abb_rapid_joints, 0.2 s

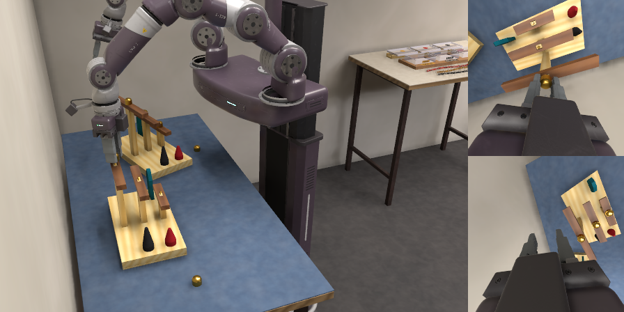R joints 35 0 16 123 0 21 75, 353 -398 363, 28 -20 -94, -89 31 -33, 40. L joints -16 43 11 79 0 47 150, 523 58 253, 0 0 -100, 72 70 0, 24. Torso joints 812. Base. Camera 901 1131 845, -51 -71 -48, -81 58 -1
T_ROB_R: MoveAbsJ [35.5,0.2,16.1,122.9,-0.2,20.7,75.1], vmax, fine, tool0;
T_ROB_R: g_MoveTo 40.1;
T_ROB_L: MoveAbsJ [-15.8,43.2,10.8,78.9,0.0,47.2,150.0], vmax, fine, tool0;
T_ROB_L: g_MoveTo 24.2;
Set_torso [811.8];
Set_base [0.0,0.0,0.0];

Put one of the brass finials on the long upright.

T_ROB_L: MoveAbsJ [-15.6,43.1,10.9,79.0,0.4,46.7,149.5], vmax, fine, tool0;
T_ROB_L: g_MoveTo 0.0;
Set_base [-0.1,0.2,0.0];
